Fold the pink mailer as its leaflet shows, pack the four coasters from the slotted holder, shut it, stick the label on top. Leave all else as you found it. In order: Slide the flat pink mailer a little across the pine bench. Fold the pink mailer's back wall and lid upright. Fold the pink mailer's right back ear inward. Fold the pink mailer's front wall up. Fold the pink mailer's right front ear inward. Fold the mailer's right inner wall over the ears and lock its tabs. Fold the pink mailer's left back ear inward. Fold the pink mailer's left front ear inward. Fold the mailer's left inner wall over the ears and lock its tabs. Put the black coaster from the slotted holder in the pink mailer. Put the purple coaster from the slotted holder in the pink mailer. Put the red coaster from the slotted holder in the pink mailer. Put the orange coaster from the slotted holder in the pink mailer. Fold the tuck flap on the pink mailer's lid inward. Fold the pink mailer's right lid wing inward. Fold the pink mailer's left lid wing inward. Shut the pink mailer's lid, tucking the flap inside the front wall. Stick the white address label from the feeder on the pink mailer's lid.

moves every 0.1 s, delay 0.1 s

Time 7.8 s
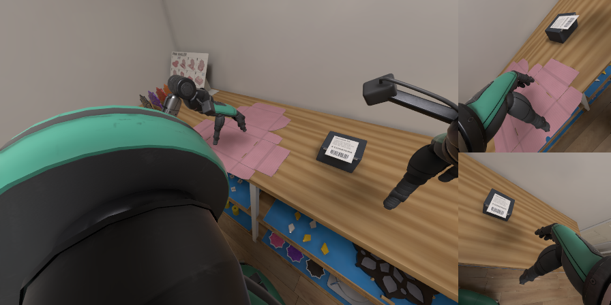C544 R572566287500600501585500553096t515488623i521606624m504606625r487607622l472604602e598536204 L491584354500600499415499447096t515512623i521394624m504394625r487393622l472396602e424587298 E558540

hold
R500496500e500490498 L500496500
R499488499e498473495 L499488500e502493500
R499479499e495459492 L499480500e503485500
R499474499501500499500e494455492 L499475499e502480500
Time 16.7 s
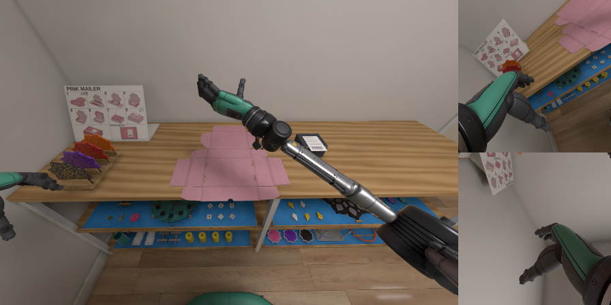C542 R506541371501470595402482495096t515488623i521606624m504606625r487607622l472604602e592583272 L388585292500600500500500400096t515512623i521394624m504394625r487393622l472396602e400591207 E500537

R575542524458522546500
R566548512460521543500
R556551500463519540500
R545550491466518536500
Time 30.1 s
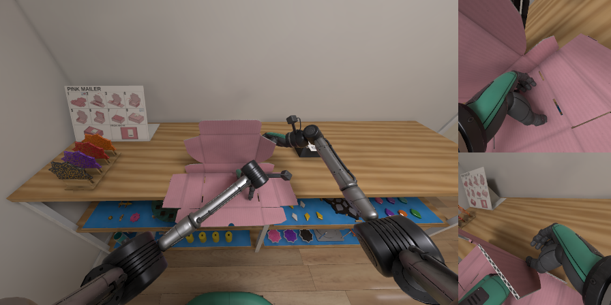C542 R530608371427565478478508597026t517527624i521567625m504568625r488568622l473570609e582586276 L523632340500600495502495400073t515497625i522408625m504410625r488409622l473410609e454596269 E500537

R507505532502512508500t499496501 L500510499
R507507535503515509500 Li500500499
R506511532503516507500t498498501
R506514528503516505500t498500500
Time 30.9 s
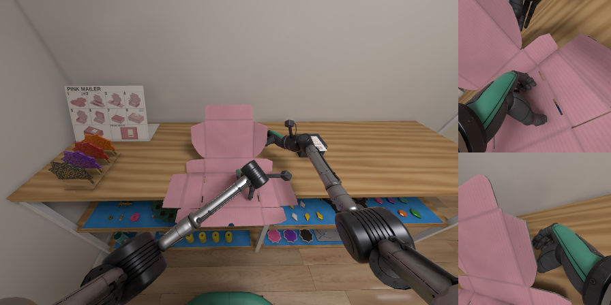C542 R533615394416553512513500599028t515524625i521567625m504568625r488568622l473570609e572585281 L523633340500600495501495400073t515497625i522408625m504410625r488409622l473410609e454596269 E500537

R502503504500503500500
Rt500501500 Lm502493502
Li499502501
R501503502 Lt500497500i499506501m501501502r500503500l499503501
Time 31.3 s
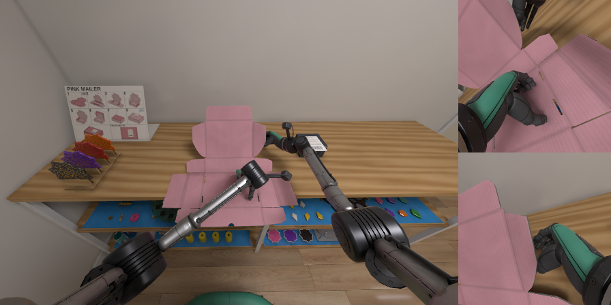C542 R533616395416553515517500599027t515526624i521567625m504568625r488568622l473570609e571585280 L523633340500600495501495400073t515497625i522408625m504410625r488409622l473410609e454596269 E500537

R501506505500503499500 Lt500492500i499511500m500508501r500509500l499509500
R501508508500505498500 L500507499t500489500i500512500m500512500r500512500l500511500
R500507505 L500497498496500500500t500489500i500511500m500512500r500512500l500508499
R500502502501501500500 L500487497498500500500t500490500i500512500m501512500r500512500l500508499e496495507
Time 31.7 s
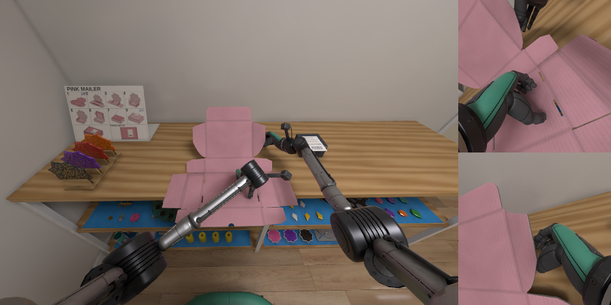C542 R534618397418554518521499598026t515527624i521567625m504568625r488568622l473570609e570585280 L522632340500600494501494400058t515489625i521416625m504416625r488418622l473420609e454596269 E500537

L501483499505500500500t500490500i500512500m500511500r500512500l500512500e489494509
L500486499511500500500t500491500i500512500m500512500r500512500l500512500e487498503
Rt501500500 L500492499513500500500t500490500i500512500m500512500r500512500l500512500
L500494500515500500500t500489500i500512500m500512500r500505500l500505500
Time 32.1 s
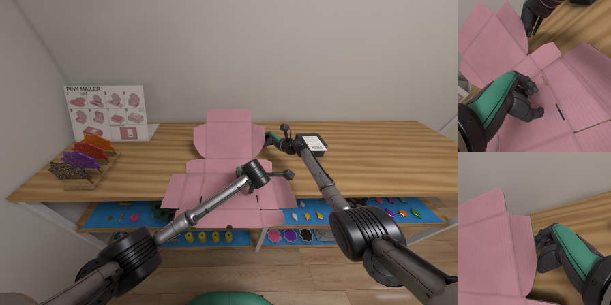C542 R533619397418554519522498598026t515527624i521567625m504568625r488568622l473570609e570585280 L522627340500600504501504400032t515478625i521431626m504431625r488433622l473433609e449596270 E500537

L500496499515500500500t500489500i500506500m500505500r500505500l500505500
L500496499515500500500t500495500i500505500m500505500r500504500l500502500
L500496500515500500500t500498500i500501500m500501500
L499497499515500500500t500495498i500505499m500503499r500502500
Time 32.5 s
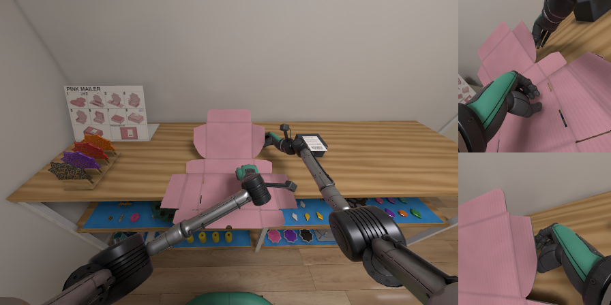C542 R533619397418554519522499598026t515527624i521567625m504568625r488568622l473570609e570585280 L522625341499596526502526404012t515467625i521440626m504440625r488440622l472439609e445598267 E500537

L501497499515500500500t500499500i500501500m500501500
L502499498515500501500t500495498i500503499m500502499
Rt500499500 L502503497516500501500t501493498i500504499e496502497
L503505497516500500500t500500501i500499500m500500501
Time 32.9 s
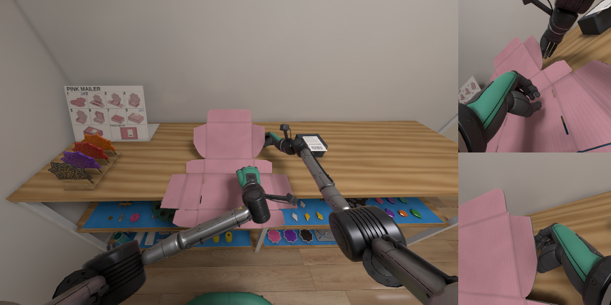C542 R533619397418554519522499598026t515527624i521567625m504568625r488568622l473570609e570585280 L523623341498588547502547412006t515464624i521443625m504442625r488441622l472439609e443599265 E500537

L503505497515500500500m500499501
L503506496515500500500t499504502
L504505496515500500500
L504505497515500500500
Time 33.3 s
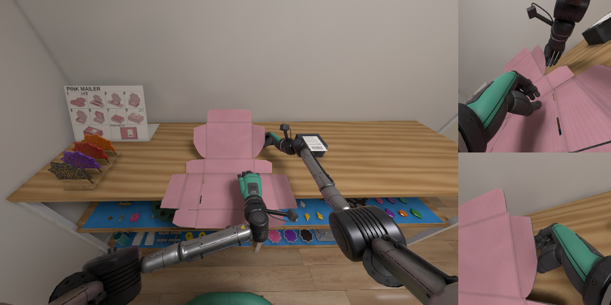C542 R533619397418554519522499598027t515526624i521567625m504568625r488568622l473570609e570585280 L524625340498575566502566425008t515465625i521442625m504441626r488441622l472439609e443600263 E500537

Rt500501500 L503505497515500501500
L503507497514501501500
L502511498508501500500
L500514500503500500500
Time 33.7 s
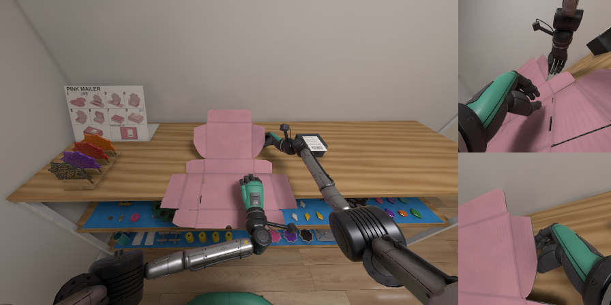C542 R533619397418554519522499598026t515526624i521567625m504568625r488568622l473570609e570585280 L525627340498559580501580441008t515465625i521441625m504441626r488441622l472439609e446601262 E500537

L500515500
L500514500
L499509500t500501500
Lt501505501
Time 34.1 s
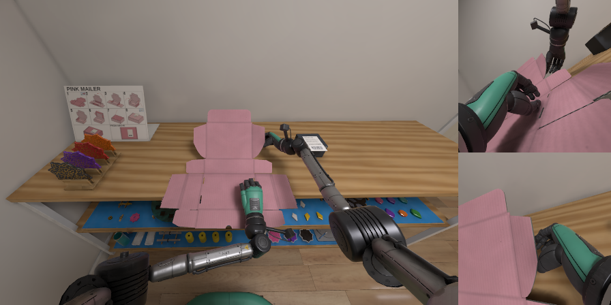C542 R533619397418554519522498598026t515527624i521567625m504568625r488568622l473570609e570585280 L526633340498558581501581442003t515459623i521441625m504441626r488441622l472439609e448601261 E500537

L499504501t500509502
Lt500511502
Rt499499501 Lt500512503
Lt500514503
R500501501 Lt500515503
Lt501516504
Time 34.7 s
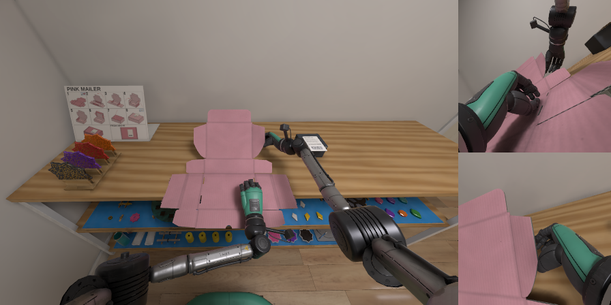C542 R533619397418554519522498598027t514526625i521567625m504568625r488568622l473570609e570585280 L526633340498558581502581442002t515458622i521441625m504441626r488441622l472439609e448601261 E500537

Rt501500499 Lt501517504
Lt501518504
Lt501519504
Lt501520504
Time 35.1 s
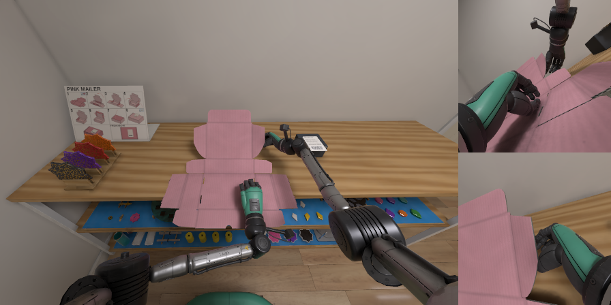C542 R533619397418554519522498598026t515526624i521567625m504568625r488568622l473570609e570585281 L526632340498558581502581442003t515459623i521441625m504441626r488441622l472439609e448601261 E500537

R499494492499497500500 L499506500t501521504
R498484479498491501500 L499509500t501522504
R497479470497486500500 Lt501523504
R496480468497484498500 Lt501525505
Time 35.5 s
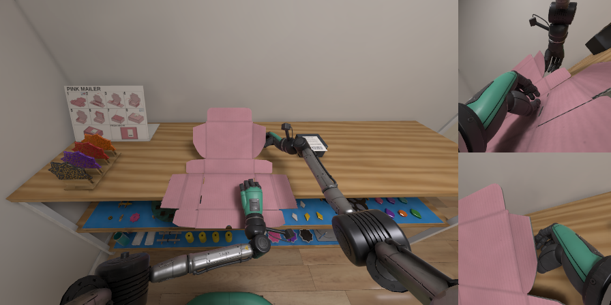C542 R533616393417554514516500599027t515526624i521567625m504568625r488568622l473570609e573587278 L526633340498558582502582442003t515459622i521441625m504441626r488441622l472439609e448601261 E500537

R494485469497483496500 Lt501526505
R493489469496483494500 L499509501t501528505
R492493467496484492500 L499509501t501529504
R492498464497486491500 Lt501530504
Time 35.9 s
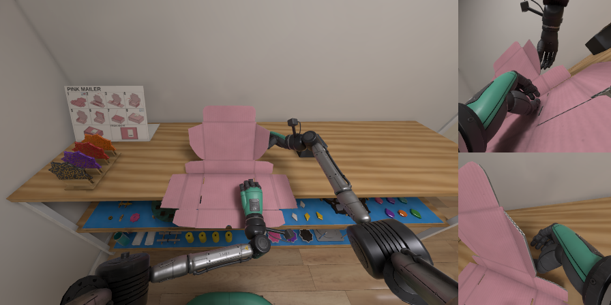C542 R531609376421560489490505599026t514527624i521567625m504568625r488568622l473570609e581588274 L526633340498558582502582442003t515459623i521441625m504441626r488441622l472439609e448601261 E500537

R493504462498488492500 Lt501531504
R493509462499490493500 Lt501533504
R494509472499493496500t502497501 Lt502534504
R497505488 Lt502535504
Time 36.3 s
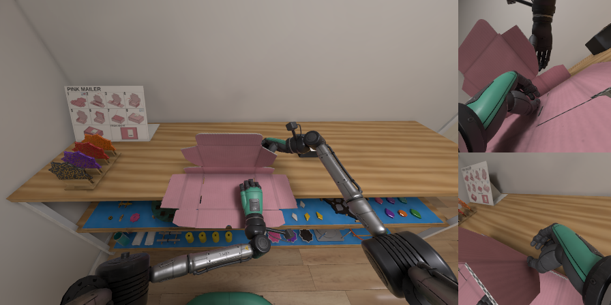C542 R528611360431569476475509596025t514528624i521567625m504568625r488568622l473570609e586591266 L526632340498558582502582442003t515459623i521441625m504441626r488441622l472439609e448601261 E500537

Lt502536503
R501501501t501497501 Lt502536503
Rt500497501 Lt502536503
R500506500501499497500t500496501 Lt502536503
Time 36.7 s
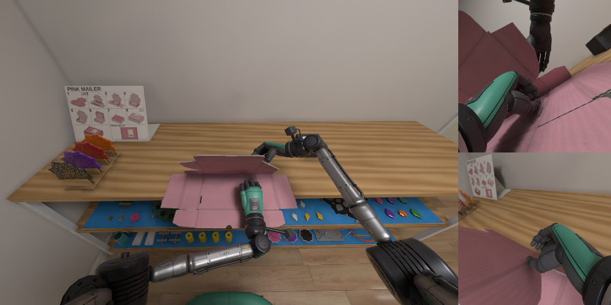C542 R528612358432569475474509596025t516528624i521567625m504568625r488568622l473570609e586592266 L526632340498557582502582443005t515461623i521441625m504441626r488441622l472439609e448601261 E500537

R499513498502499492500e505498498
R499519499503501490500 Lt502536503
R500522503504503493500t498497500
R500523506504503495500 Lt502536503
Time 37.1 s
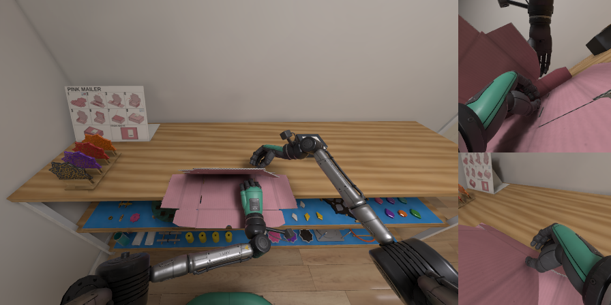C542 R528616358438575477475509596027t517526625i521567625m504568625r488568622l473570609e588591265 L526632341498557582502582443005t515461623i521441625m504441626r488441622l472439609e448601262 E500537

R500522509504504496500
R500516508503503497500t497498500 Lt503536503
R500511504
Rt493507499
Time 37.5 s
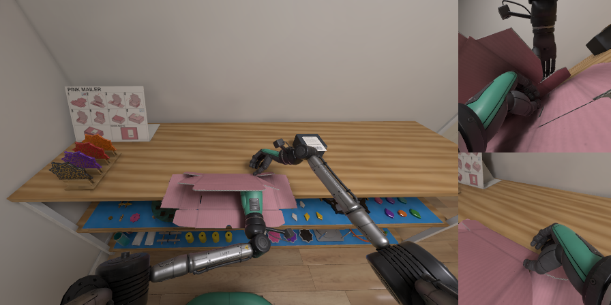C542 R528623361442580484480505598035t520518625i521567625m504568625r488568622l473570609e586593265 L526632341498557582502582443005t515461623i521441625m504441626r488441622l472439609e448601262 E500537

Rt492510499
Rt491511498
R499506498t490513498 Lt503535503
R498502493t490515498
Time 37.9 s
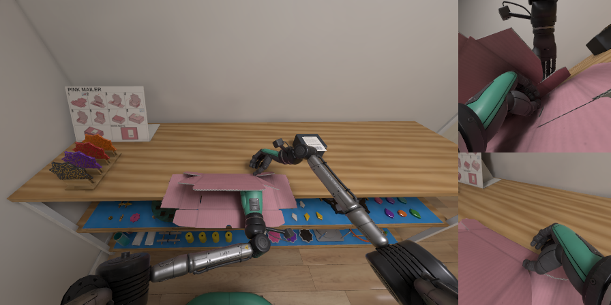C542 R528623361442580483480506598035t520518625i521567625m504568625r488568622l473570609e586593265 L526632341498557582502582443005t515461623i521441625m504442625r488441622l472439609e448601262 E500537

R499501493t490514497 L500505496e495500501
R500502497t492511497 L499495489497502501500
R500504499t493509498 L499492474497504501500
R500504500502501499500t493508498 L497495459497507500500t500526501
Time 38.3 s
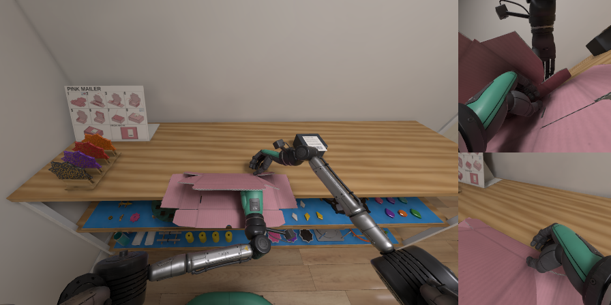C542 R527622357442580484480505598025t515527624i521567625m504568625r488568622l473570609e588593262 L525629337499558581501581442017t518473626i521441625m504441626r488441622l472439609e444602261 E500537

R500505499503501499500t493507498 L496500451497507500500t498519500
R501507498503502499500 L495503451496507501500t497513500e477503485
R501508498504502498500 L495505453494506502500t496509500e479502486
R501509498504502498500t494504499 L495505454494506502500t497505500e481502485
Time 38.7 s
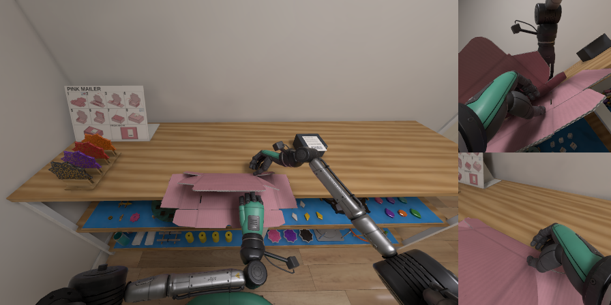C542 R527622357443581488482502598024t515529624i521567625m504568625r488568622l473570609e589594260 L524628317508562578495579439024t517480627i521441625m504441626r488441622l472439609e433604254 E500537

R501509497504503498500 L495509456494505501500t497501500e484503484
R500510496504503498500t493503499 L495515458493505501500t498497499
R500513495506503497500 L497514470495504501500t499493499
R500516494508504496500t492500499 L499507487t500486498
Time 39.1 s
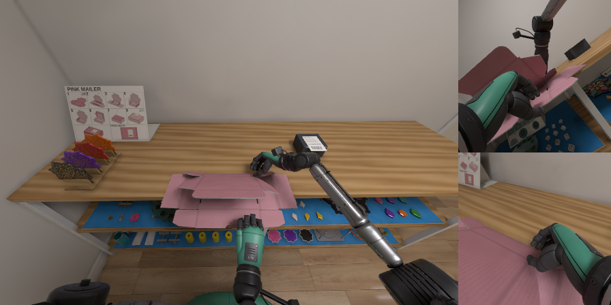C542 R528623356445583495486496599022t516531624i521567625m504568625r488568622l473570609e590596255 L522632298512569572488573432024t514480626i521441625m504441626r488441622l472439609e428605248 E500537

R500519494509505495500t492498500 L500502499499500500500t501487499
R499522494509505495500t490495501 Lt501490499
R498522496506504496500t489493502
Rt487490502
